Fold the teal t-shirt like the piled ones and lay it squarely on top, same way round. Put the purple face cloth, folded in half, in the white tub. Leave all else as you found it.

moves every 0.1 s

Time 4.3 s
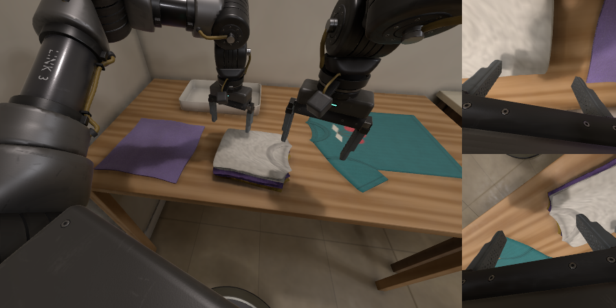C546 R543570321500600500411500545110e567477260 L500594371500600500411500546110e444511349 E527546

hold
R500498500 L500498500
R500494500e500494500 L500494500e500494500
R500489500e500488500 L500489500e500488500
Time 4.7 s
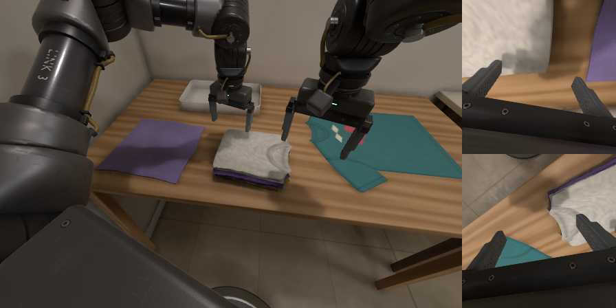C546 R543570321500600500411500545110e567477260 L500594371500600500411500546110e444512348 E527546

R500484499e500483501 L500483500e500483500
R500479499e500480500 L500478499e500480500
R500474500e500477498 L500474499e500477499
R500472500e499477497 L500473500e500476499
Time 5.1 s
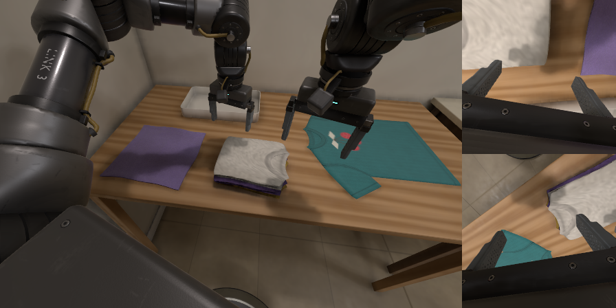C546 R543569321500600500411500545110e567478260 L500592371500600500411500546110e444512348 E527546

R500476500e500478498 L500476500e500477499
R500480500e500480501 L500480500e500479500
R500481500e500480501 L500481500e500480501
R500479500e500479500 L500479500e500480500
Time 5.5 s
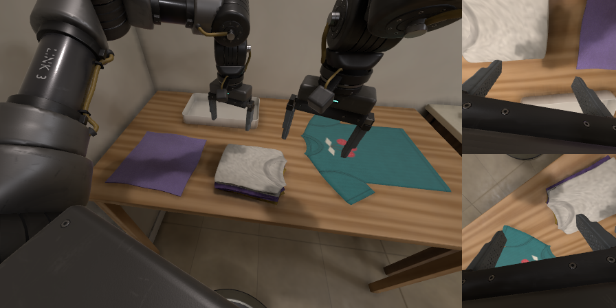C546 R543569321500600500411500545110e566477259 L500592371500600500411500546110e444511348 E527546

R500479499e500479500 L500479500e500479500
R500479499e500479500 L500479499e500479500
R500480500e500479501 L500480499e500480500
R500480500e500479500 L500480500e500479500
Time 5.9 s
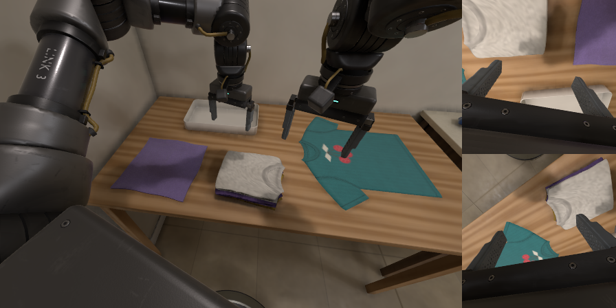C546 R543569322500600500411500545110e566477260 L500592371500600500411500546110e444511348 E527546

R500479500e500479500 L500479500e500479500
R500479500e500479500 L501478500e500479500
R500478499e500479500 L500478500e500479500
R500479499e500479500 L500479500e500479500
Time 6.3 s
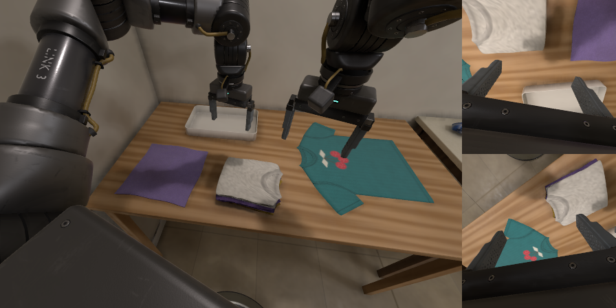C546 R543569321500600500411500545110e566477260 L500592371500600500411500546110e444511348 E527546

R500478500e500479500 L500479500e500479500
R500479500e500479500 L500479500e500479500
R500479500e500479500 L500479500e500479500
R500482500e500480501 L500481499e500480501
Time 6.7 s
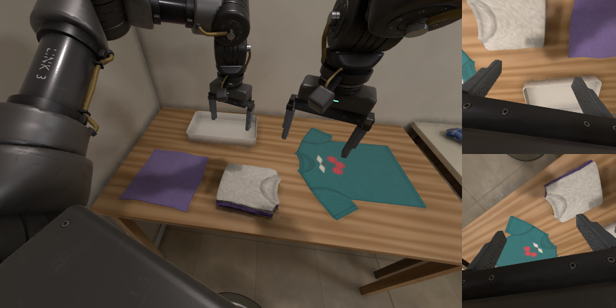C546 R543569321500600500411500545110e566477259 L500592371500600500411500546110e444511348 E527546

R500486500e501481503 L500486499e500483502
R500492500e501488503 L500492500e500490502
Le500496500
R500500500
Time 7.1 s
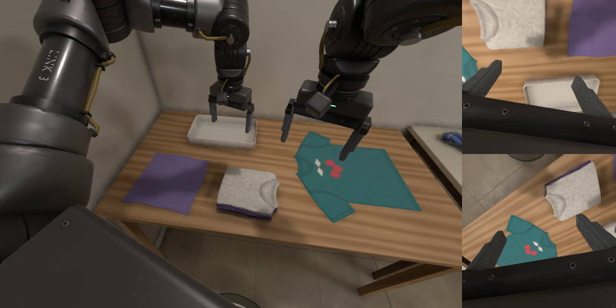C546 R543571321500600500411500545110e567477260 L500594371500600500411500546110e444511349 E527546

hold
hold
hold
E495501
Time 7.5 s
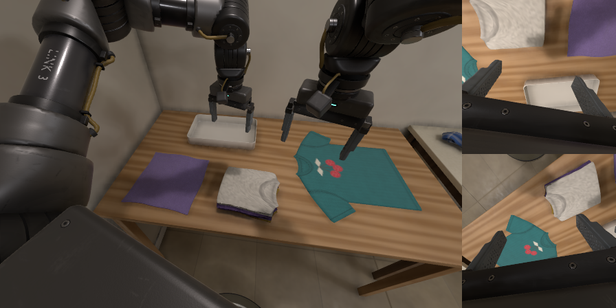C546 R543570321500600500411500545110e567477260 L500594371500600500411500546110e444511349 E527546

E476504
E445509
E410515
E382520
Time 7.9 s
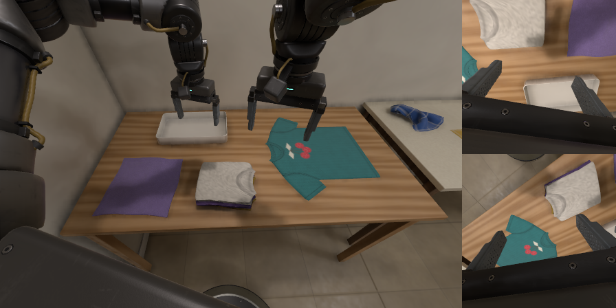C549 R520570330500600500403500522110e557476276 L465593367500600500403500523110e417510332 E513549

E367523
E368522
E383519
E413514
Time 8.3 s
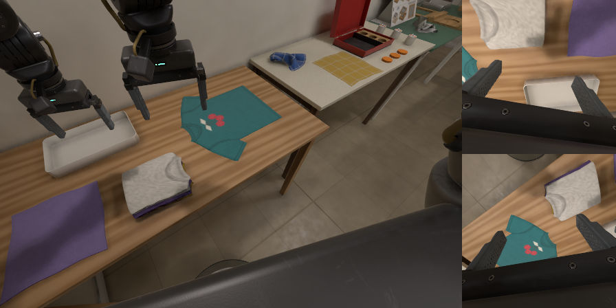C554 R465568327500600500405500469110e525474300 L399591331500600500405500469110e376508275 E482554

hold
hold
hold
hold
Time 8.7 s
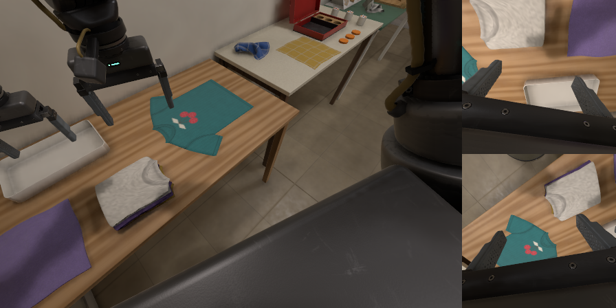C555 R454567322500600500410500457110e517474303 L388591318500600500409500458110e372508260 E475555

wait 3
B500500499
B500500494
B500500485
B500500475
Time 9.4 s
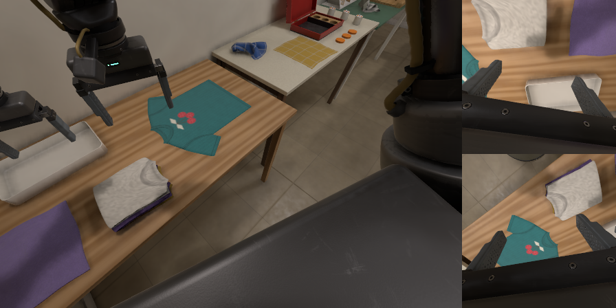C555 R454567322500600500410500457110e517474303 L388591318500600500409500458110e372508260 E475555

R502500501 L502500502 B500500467
B500500458
R502499501 B500500449
L501499500 B500500443
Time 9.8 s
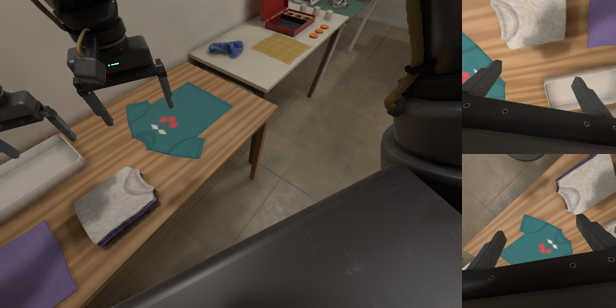C555 R454567322500600500410500457110e517474303 L388591318500600500409500458110e372508260 E475555

L502499500 B500500437
R501500500 B500500431
B500500425
L501500501 B500500422
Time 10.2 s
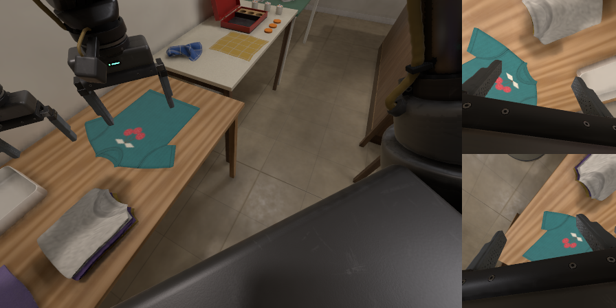C555 R454567322500600500410500457110e517474303 L388591318500600500409500458110e372508260 E475555

B500500419
B500500418
B500500416
B500500417
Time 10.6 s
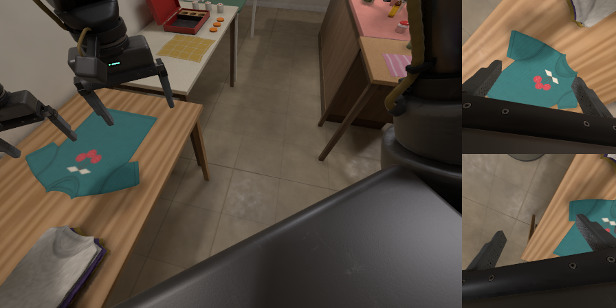C555 R454567322500600500410500457110e517474303 L388591318500600500409500458110e372508260 E475555

R501500500 B500500419
B500500421
B500500424
B500500429
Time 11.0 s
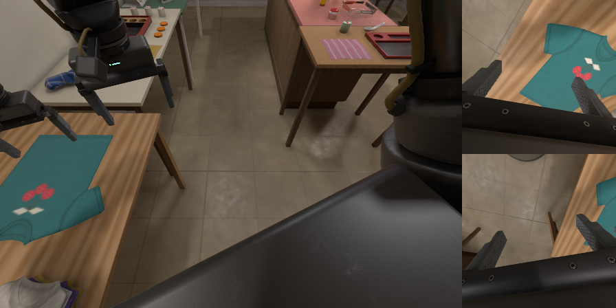C555 R454567322500600500410500457110e517474303 L388591318500600500409500458110e372508260 E475555

B500500434
B500500441
B500500448
R499499499 L499500499 B500500456
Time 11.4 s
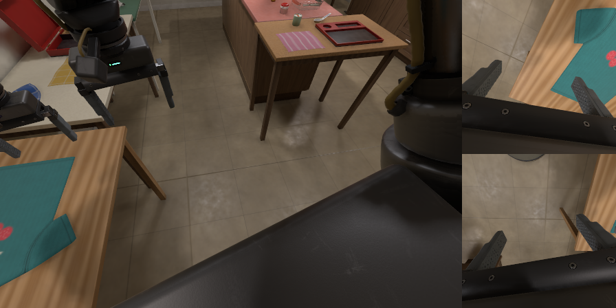C555 R454567322500600500410500457110e517474303 L388591318500600500409500458110e372508260 E475555

B500500464
L499500498 B500500474
R499500499 B500500483
L499499498 B500500492
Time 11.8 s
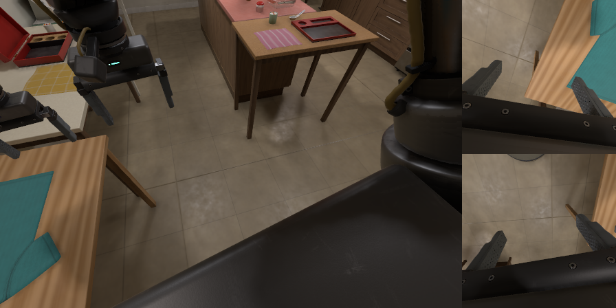C555 R454567322500600500410500457110e517474303 L388591318500600500409500458110e371508260 E475555

L499499499 B504500498
R499500499 B512500500
B522500501
B532500501
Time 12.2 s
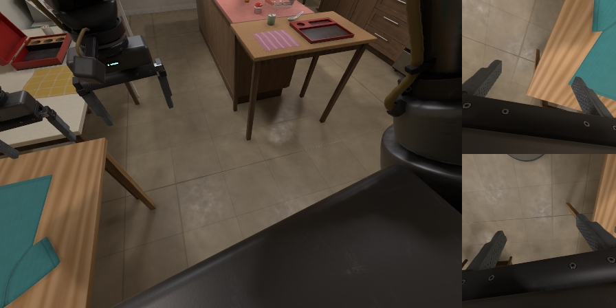C555 R454567322500600500410500457110e516474304 L388590318500600500409500458110e371508261 E475555

B541500500
B548500500
B555500500
B561500500
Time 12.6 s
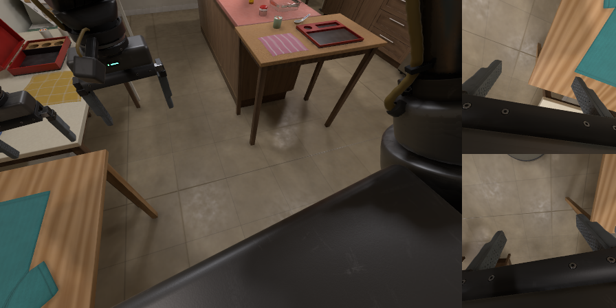C555 R454567322500600500410500457110e516474303 L388591318500600500409500458110e371508260 E475555

B566500500
B568500500
B571500500
B571500500
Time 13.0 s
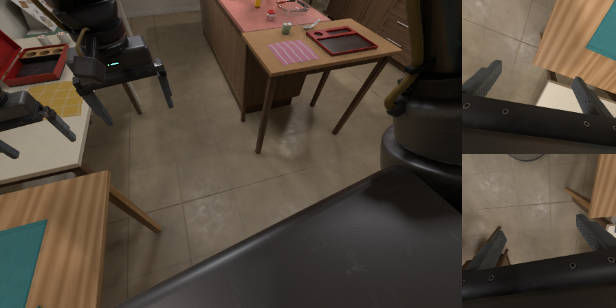C555 R454567322500600500410500457110e517474303 L388591318500600500409500458110e372508260 E475555

B568500500
B565500500
B560500500
B554500500
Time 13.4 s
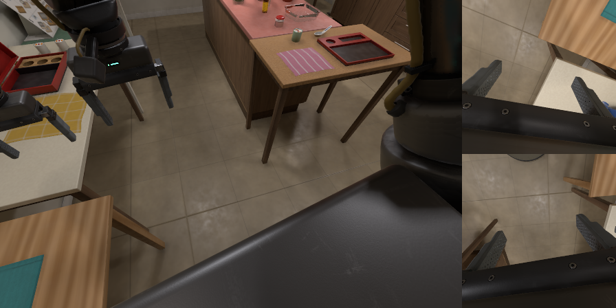C555 R454567322500600500410500457110e517474302 L388591318500600500409500458110e372508259 E475555

B547500500
B539500500
B530500500
B520500500
